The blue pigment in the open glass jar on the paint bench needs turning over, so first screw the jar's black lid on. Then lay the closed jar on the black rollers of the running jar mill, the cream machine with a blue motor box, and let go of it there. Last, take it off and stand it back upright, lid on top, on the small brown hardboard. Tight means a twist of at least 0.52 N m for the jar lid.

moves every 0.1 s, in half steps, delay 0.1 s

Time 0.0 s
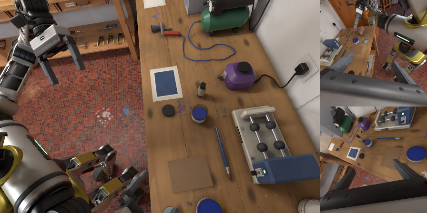C565 R487617243538566564559536428110e454630157 L420595320531555422408538490110e352615371

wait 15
R502506512500496500500
R506512527500490502494
R510524551500482502500
R513534571502476502488
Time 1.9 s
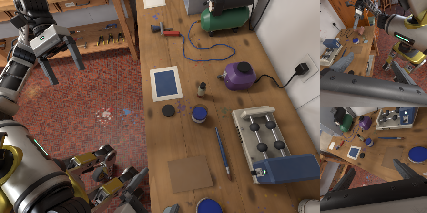C565 R487618245536567565561537430110e455630157 L420595320531555422408538490110e352615371

R513542583502472500500
R512546587502472498483
R510548590501472496500
R508548590501474494497
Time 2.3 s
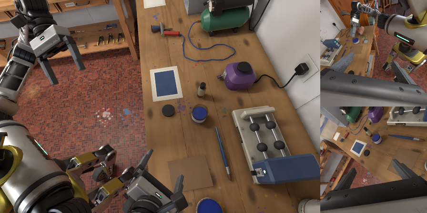C565 R490626262522566572573537443093e464624161 L420595320531555422408538490110e352615371

R508548588503476491500
R506550586502476489500
R504552587502478486500
R502554587501480484500
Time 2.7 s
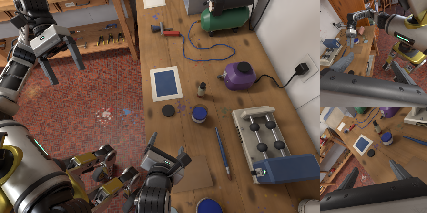C565 R492635278513565575583534456090e477618170 L420595320531555422408538490110e352615371

R499554585501482482500
R497556585503482479497
R495556586502484477500
R495556584502486475500e548504584
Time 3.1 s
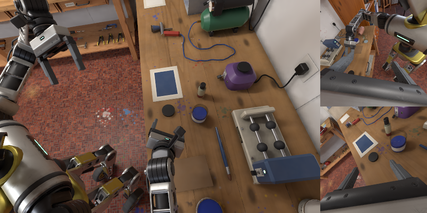C565 R493649299509563577593522471086e490616185 L420595320531555422408538490110e352615371

R494554580504488475500e539504583
R493550572504488475500
R494536554503492481500
R495522535502496489500
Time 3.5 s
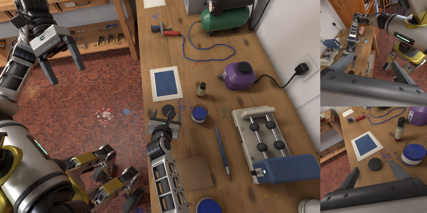C565 R492660316512560579598505481087e499617202 L420595320531555422408538490110e352615371

R499510516503498493500
hold
R500500500500500500500
hold
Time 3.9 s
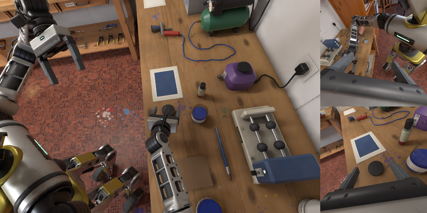C565 R491664321514558580599500483087e500619207 L420595320531555422408538490110e352615371

hold
hold
hold
hold
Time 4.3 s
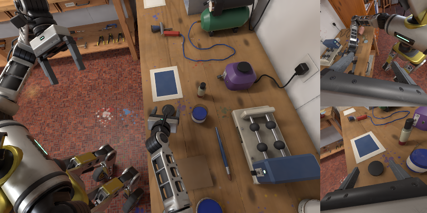C565 R491663321514558580599500483087e500619207 L420595320531555422408538490110e352615371

hold
hold
hold
hold
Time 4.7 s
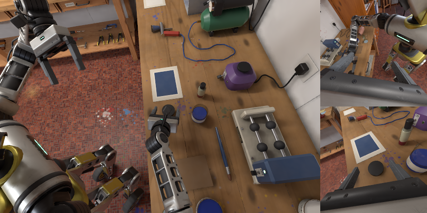C565 R491663321514558580599500483087e500619207 L420595320531555422408538490110e352615371

hold
hold
hold
hold
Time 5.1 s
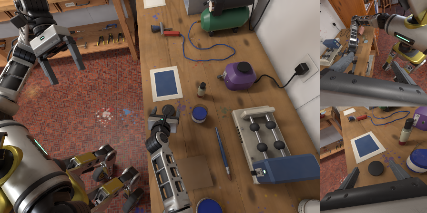C565 R491663321514558580599500483087e500619207 L420595320531555422408538490110e352615371

R501510506
R502522512500500500495
R503536522
R506546527500500500497
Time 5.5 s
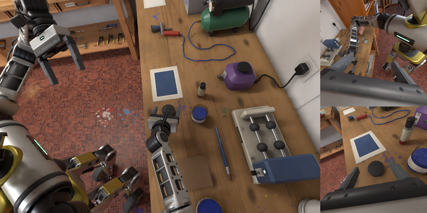C565 R491666322514558580599500483082e501620209 L420595320531555422408538490110e352615371

R504546524
R503536516
R501522508
R501514504
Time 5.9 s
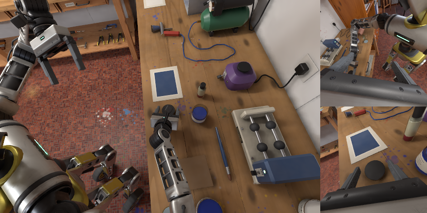C565 R492675327514558580599500483079e501625215 L420595320531555422408538490110e352615371

hold
hold
hold
R502500500500500500460
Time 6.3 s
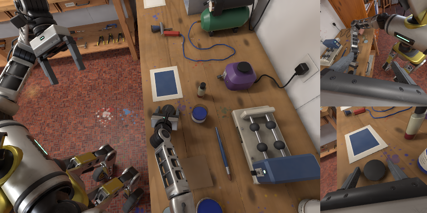C565 R492676327514558580599500483079e501626215 L420595320531555422408538490110e352615371

R502500500500500500460
R500500500500502500460
R500500500500502500490
R498494500500500500490
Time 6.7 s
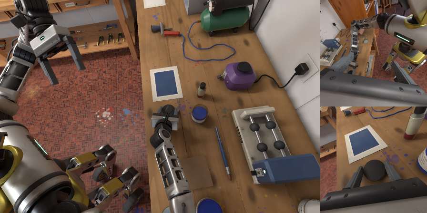C565 R492676327514558580598500482060e501626215 L420595320531555422408538490110e352615371

R500486500500498500490
R502468498e501478496
R505448493500500500500e502468486
R510430488e499462482
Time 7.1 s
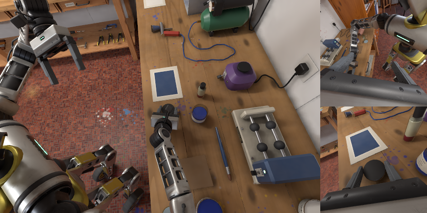C565 R492673327514558580599500483060e501624215 L420595320531555422408538490110e352615371

R514420484500502500500e498462474
R515418481e496464472 Le500500498
R515422481500502500500
R514434486
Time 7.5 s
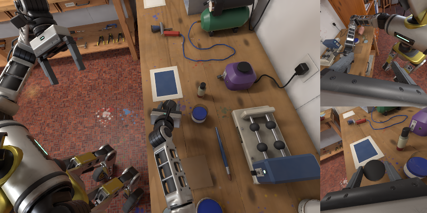C565 R495657324515558580598500482060e501616209 L420595320531555422408538490110e352615371

R511456490
R505476495
hold
hold
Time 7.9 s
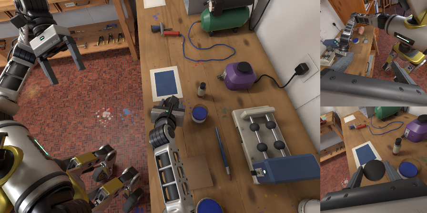C565 R497647321515558580598500481060e500613206 L420595320531555422408538490110e352615371

hold
hold
hold
hold
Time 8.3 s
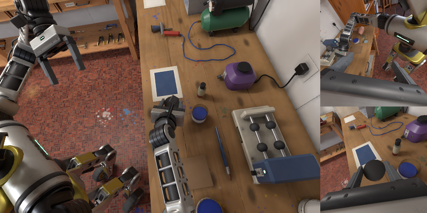C565 R497646321515558580598500481060e500613206 L420595320531555422408538490110e352615371

hold
hold
hold
hold
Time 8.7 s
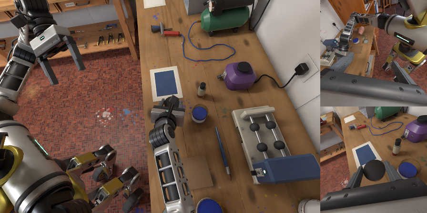C565 R497646321515558580598500481060e500613206 L420595320531555422408538490110e352615371

hold
hold
hold
hold
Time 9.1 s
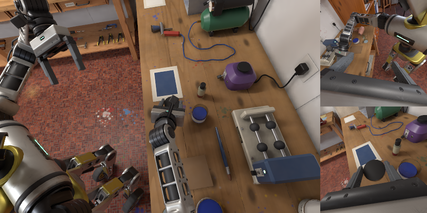C565 R497646321515558580598500481060e500613206 L420595320531555422408538490110e352615371

R510500498
R524500496500498500500
R544504495500494500500
R558506493500490500500
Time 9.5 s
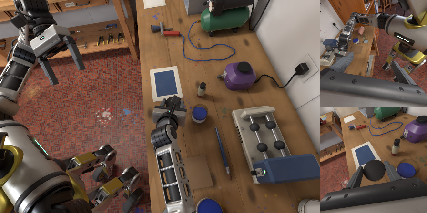C565 R499646321515558580598500482060e500613205 L420595320531555422408538490110e352615371

R569506491500490500500
R577506490500490500500
R575506490500490500500
R569510491500490498500
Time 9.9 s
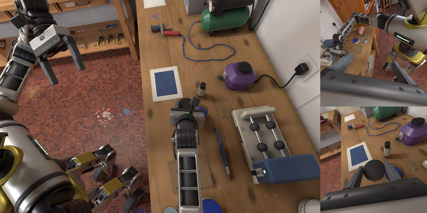C565 R511648319509558581599500488060e499614203 L420595320531555422408538490110e352615371

R552514494500492498500
R536516496500494500500
R518518497
R506518499
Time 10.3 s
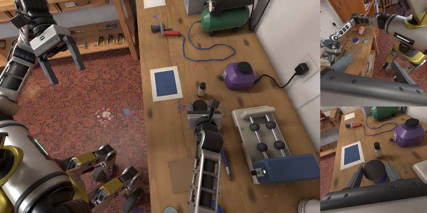C565 R525651317504558581600500495060e500616205 L420595320531555422408538490110e352615371

R500516500
R500512500
R500508500
hold
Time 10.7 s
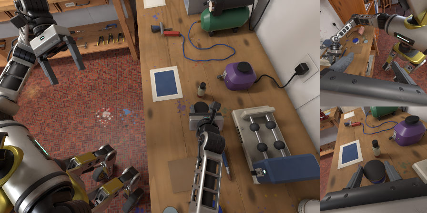C565 R526654317504558581600500495060e500617205 L420595320531555422408538490110e352615371

R500504500
hold
hold
hold
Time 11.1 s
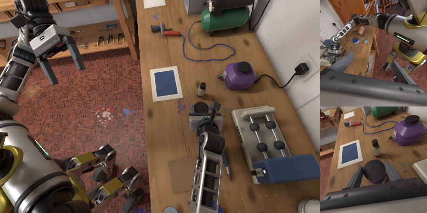C565 R526654317504558581600500495060e500617205 L420595320531555422408538490110e352615371

hold
hold
hold
hold
